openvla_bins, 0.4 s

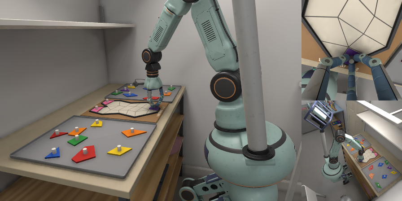R 17 19 1069, 4 94 34, 46 -33 83, 13, tips 0 -15 147, 12 7 147, -13 7 146. Base. Camera 404, -4 -94 -33

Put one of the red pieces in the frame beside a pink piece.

127 108 121 128 128 128 49 128 124 128 132 130 128 125 130 128 128 128 128
